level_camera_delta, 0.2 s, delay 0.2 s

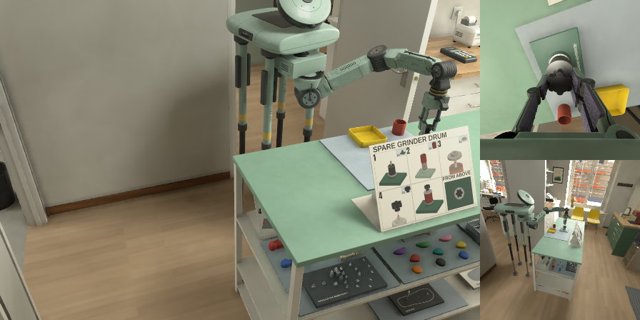R 779 851 1529, 0 100 0, -100 0 -5, 38. Base. Camera 1891, 0 55 83, 100 0 0

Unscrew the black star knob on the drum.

R499498499500500500513 B500500500
